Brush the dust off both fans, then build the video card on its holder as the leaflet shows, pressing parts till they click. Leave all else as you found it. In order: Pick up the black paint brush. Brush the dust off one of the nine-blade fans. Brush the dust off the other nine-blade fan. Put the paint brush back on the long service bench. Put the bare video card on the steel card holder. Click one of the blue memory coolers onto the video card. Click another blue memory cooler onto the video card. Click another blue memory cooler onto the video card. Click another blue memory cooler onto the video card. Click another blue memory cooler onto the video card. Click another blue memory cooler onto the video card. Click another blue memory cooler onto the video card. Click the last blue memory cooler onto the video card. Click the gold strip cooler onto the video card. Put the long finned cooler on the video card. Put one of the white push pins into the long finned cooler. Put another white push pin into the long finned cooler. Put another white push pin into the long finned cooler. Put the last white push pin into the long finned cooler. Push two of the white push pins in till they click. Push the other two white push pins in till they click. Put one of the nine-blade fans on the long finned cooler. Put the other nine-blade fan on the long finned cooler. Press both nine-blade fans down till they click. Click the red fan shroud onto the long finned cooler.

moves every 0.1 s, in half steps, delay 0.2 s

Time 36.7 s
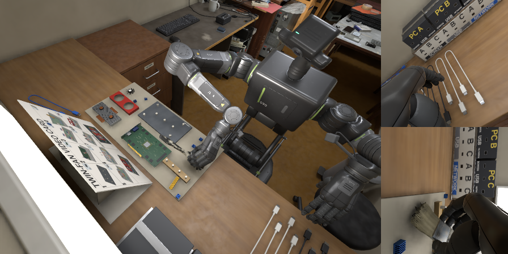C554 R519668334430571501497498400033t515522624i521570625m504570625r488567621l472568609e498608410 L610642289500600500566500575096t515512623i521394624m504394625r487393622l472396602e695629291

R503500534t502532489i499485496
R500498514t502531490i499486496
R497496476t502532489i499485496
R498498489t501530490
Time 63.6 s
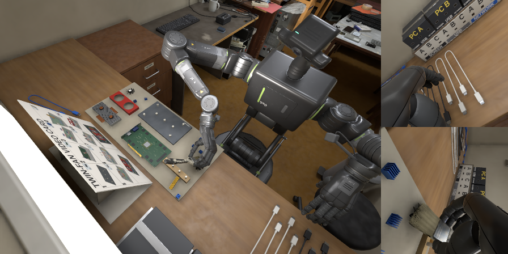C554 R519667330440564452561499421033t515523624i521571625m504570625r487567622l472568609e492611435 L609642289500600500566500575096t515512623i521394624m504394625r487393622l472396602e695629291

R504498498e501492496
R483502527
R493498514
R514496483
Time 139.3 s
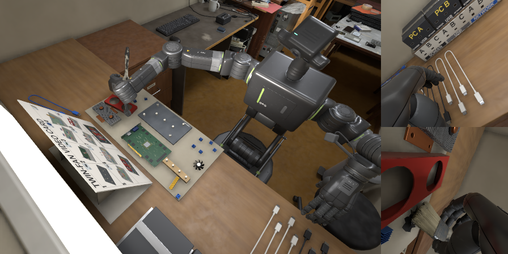C554 R432665432521545587402515516032t515523624i522571625m504570625r488565622l472568609e491630449 L609642289500600500566500575096t515512623i521394624m504394625r487393622l472396602e695629291

R499500502r500499500
R532494493e502486511
R514494497500500500500e500480500
R475498507t502539483r500501500
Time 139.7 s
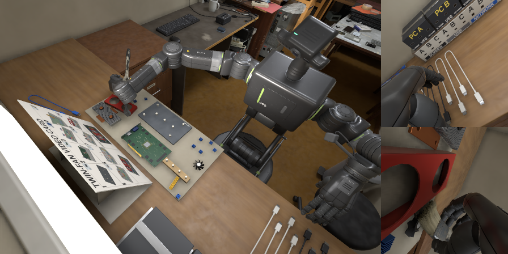C554 R432669434521545587402516516032t517523624i522571625m504570625r487564622l472568609e491632450 L609642289500600500566500575096t515512623i521394624m504394625r487393622l472396602e695629291

R491500503
R528498495
R513496499t503539484r501497499
R475498507
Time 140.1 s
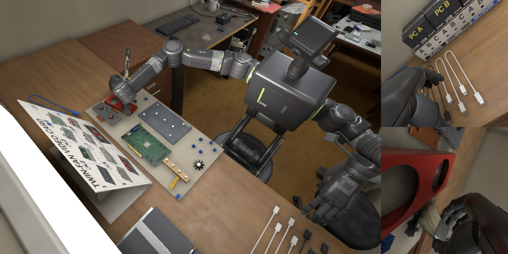C554 R432669434522545587403516516032t516524624i522571625m504570625r487565622l472568609e491629450 L609642289500600500566500575096t515512623i521394624m504394625r487393622l472396602e695629291

R491498503
R528496495
R513496499
R475498507
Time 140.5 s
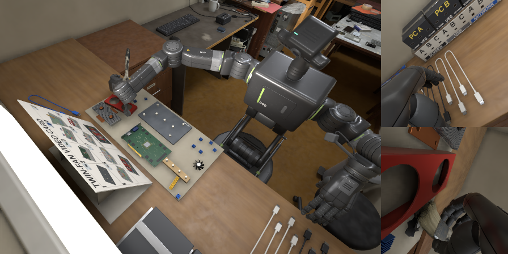C554 R432669434522545586403516516032t516524624i522571625m504570625r488565622l472568609e491630450 L609642289500600500566500575096t515512623i521394624m504394625r487393622l472396602e695629291

R491498503
R528496495
R513496499
R477498506
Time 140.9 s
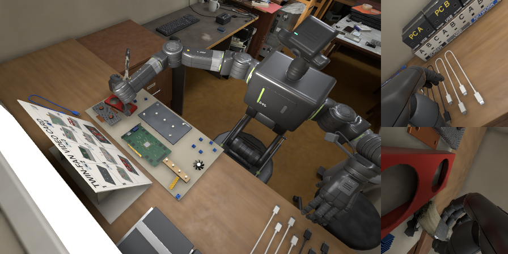C554 R431668434522545586403516516032t516524624i522571625m504570625r488565622l472568609e491630450 L609642289500600500566500575096t515512623i521394624m504394625r487393622l472396602e695629291

R492500502e500494493
R528496495
R512496501
R477498509
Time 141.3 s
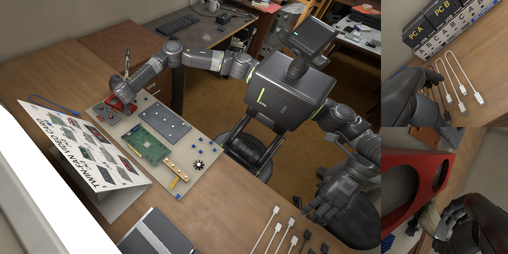C554 R432669434522545586403516516032t516524624i522571625m504570625r488565622l472568609e491630450 L609642289500600500566500575096t515512623i521394624m504394625r487393622l472396602e695629291

R491500503
R526496494
R511496498
R477498506
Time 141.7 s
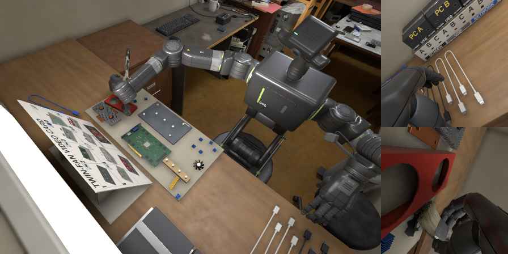C554 R432669434522545586403516516032t516524624i522571625m504570625r488565622l472568609e491629450 L609642289500600500566500575096t515512623i521394624m504394625r487393622l472396602e695629291

R493498503
R531496494
R520496499
R483496503
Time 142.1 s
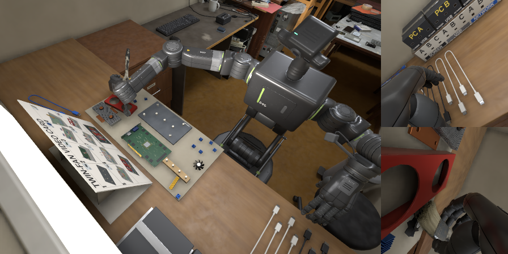C554 R432668434522545586403516516032t516524624i522571625m504570625r488565622l472568609e491630450 L609642289500600500566500575096t515512623i521394624m504394625r487393622l472396602e695629291

R477486494
R494472481r500496498
R505462482
R505460493
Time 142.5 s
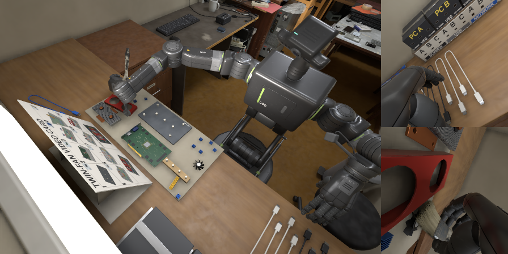C554 R430667433522545586403516516032t516524624i522571625m504570625r488565622l472568609e491630449 L609642289500600500566500575096t515512623i521394624m504394625r487393622l472396602e695629291

R501456503493500503500e501478506
R495450511485500504500
R487458523465500508500
R479470534450500512500
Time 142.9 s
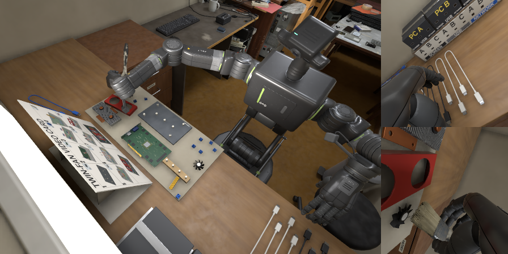C554 R431660431521547586402515516032t516524624i522571625m504570625r487565621l472568609e491627448 L609642289500600500566500575096t515512623i521394624m504394625r487393622l472396602e695629291

R473482542438500516500
R471488546434500518500
R472492548433500517500
R472494548433500517500
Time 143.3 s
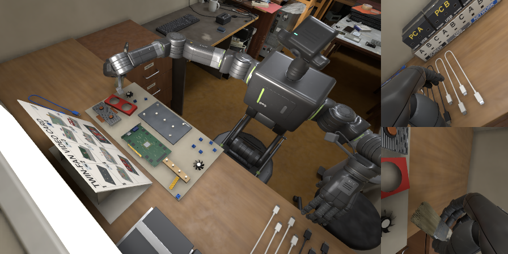C554 R426655437516576563401512511032t516524624i522571625m504570625r487565621l472568609e494624460 L609642289500600500566500575096t515512623i521394624m504394625r487393622l472396602e695629291

R473494547434500518500
R475494543440500517500
R485494529460500512500
hold
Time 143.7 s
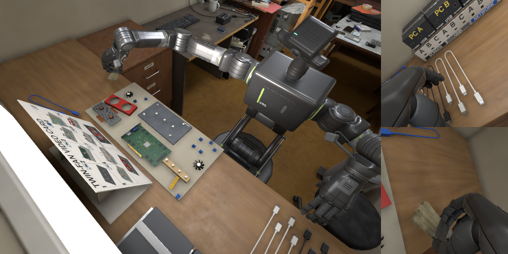C554 R420655444507596527400505507032t516524624i522571625m504570625r487565621l472568609e500627477 L609642289500600500566500575096t515512623i521394624m504394625r487393622l472396602e695629291

R501498498496500502500
hold
hold
R498496511491500503500t501539484r501496499
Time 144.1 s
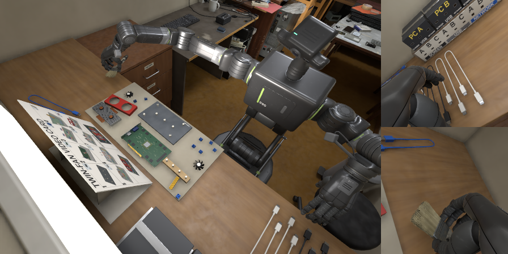C554 R417655447502600510400501507032t516524624i522571625m504570625r487565621l472568609e504628483 L609642289500600500566500575096t515512623i521394624m504394625r487393622l472396602e695629291

R494496515479500505500
R495496514482500505500
Rt501536486i498480494
Rt500528491i498484496m501486495r501496499
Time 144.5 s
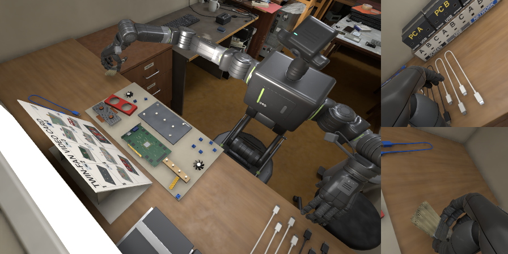C554 R416655448500600501400500507032t515524624i522571625m504570625r487565621l472568609e505629485 L609642289500600500566500575096t515512623i521394624m504394625r487393622l472396602e694629291

R503496499
Ri500485496
R506488499500498500500m500487495
R512474494500496500500
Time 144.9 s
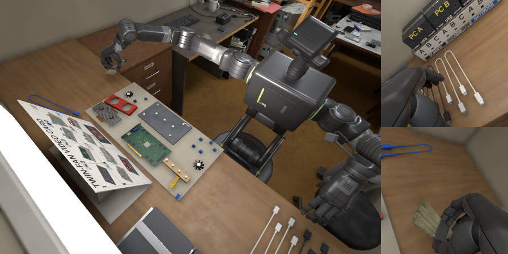C554 R416655448500600500400500506033t515523624i520571625m505570625r488565621l472568609e506629486 L609642289500600500566500575096t515512623i521394624m504394625r487393622l472396602e694629291

R529466476502486501500
R553470451504474501500
R571480435504462501500
R583492426506458499500t501531490i500485496
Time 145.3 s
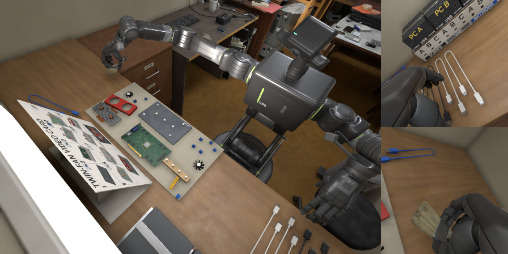C554 R418652447499600500400500502033t515523624i521571625m505570625r488565621l472568609e506629486 L609642289500600500566500575096t515512623i521394624m504394625r487393622l472396602e694629291

R587498424506456499500t502535487i500482495m500486494r500496499
R588502422504454501500t502539485i499480495m500485494
R588502422503454499500t503540484i499479494m500484494r500495499
R585502423503454499500r500496499
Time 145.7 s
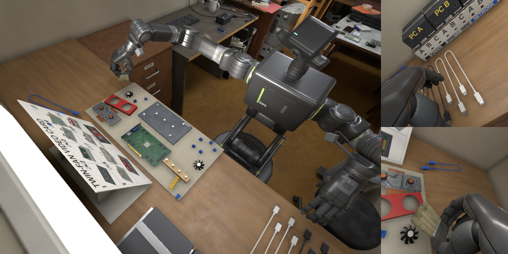C554 R435650431498600504404500471032t515523624i521570625m505570625r488565621l472568609e509629490 L609642289500600500566500575096t515512623i521394624m504394625r487393622l472396602e694629291

R586500421503454499500r501497499
R586502421503454502500t503540483r501499499
R588502422503454502500
R585502425503456502500r500497499
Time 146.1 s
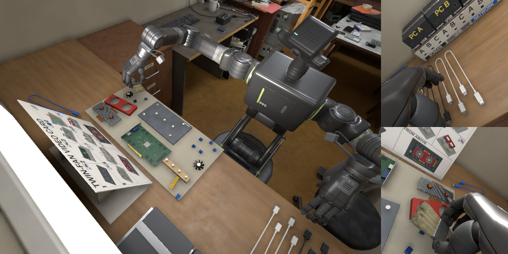C554 R450651417496600506416500446032t515523624i520570625m504570625r487564622l472568609e510629491 L609642289500600500566500575096t515512623i521394624m504394625r487393622l472396602e694629291

R585500425503456502500r500495499
R585502423503456502500
R585502423502456501500e476492469
R585502423502456501500m501484493r501498499e473488465
